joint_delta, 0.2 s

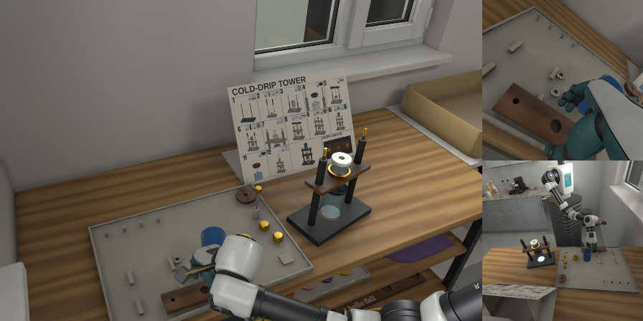R joints 27 -7 71 -33 -70 53, 582 -238 40, 5 5 -100, 69 -73 0, 60, tips 15 10 124, 24 84 126, 6 84 126, -10 40 66, -22 39 60. Torso joints 372. Base. Camera 350 300 825, 23 -77 -60, -95 -31 4

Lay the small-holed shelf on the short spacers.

R499501491498509506499t499500500i500500500m500500500r500500500l500500500
